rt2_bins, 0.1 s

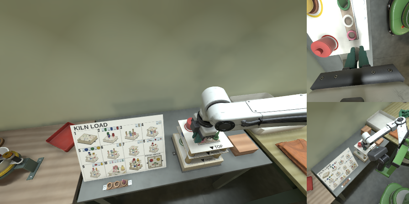R 720 -104 1022, 0 0 -100, -99 15 0, 12. Base. Camera 522 169 1487, 71 -23 -67, -31 -95 0

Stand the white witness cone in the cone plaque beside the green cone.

0 128 113 128 128 128 128 233 128 128 128
